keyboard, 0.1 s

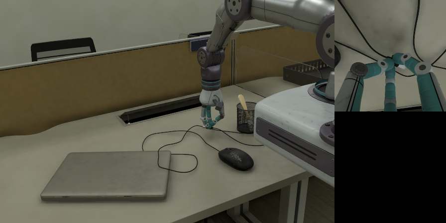R 118 462 982, 0 100 1, -93 0 36, 3, tips 0 -1 118, 10 6 124, -11 6 123. Camera 500, -2 38 92, 100 6 0

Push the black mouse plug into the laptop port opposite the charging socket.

> x3
